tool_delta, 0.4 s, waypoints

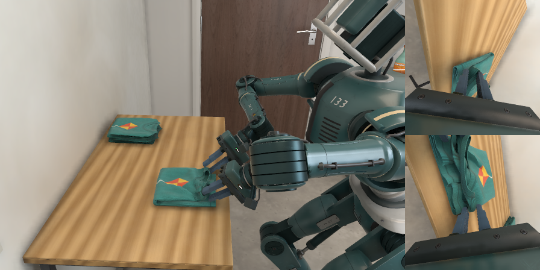R 28 572 889, -78 60 -16, -61 -79 3, 20. L 27 569 742, -77 60 23, -61 -79 3, 20. Base. Camera 1373, 1 46 89, 100 -1 0

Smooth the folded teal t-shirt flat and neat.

R500509469506500501500 L501509469506501499500 B500500500
